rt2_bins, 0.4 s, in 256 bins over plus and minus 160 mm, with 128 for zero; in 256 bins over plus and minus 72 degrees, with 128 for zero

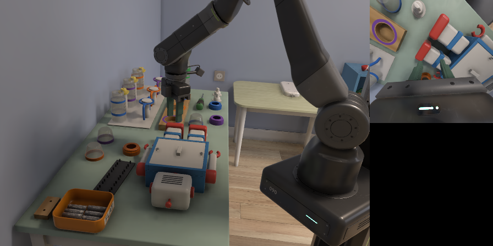R 268 -449 124, 1 1 -100, -1 100 1, 44. Base. Camera 776 386 585, -49 -75 -45, -85 53 4

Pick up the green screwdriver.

0 72 79 129 128 128 73 152 128 128 128
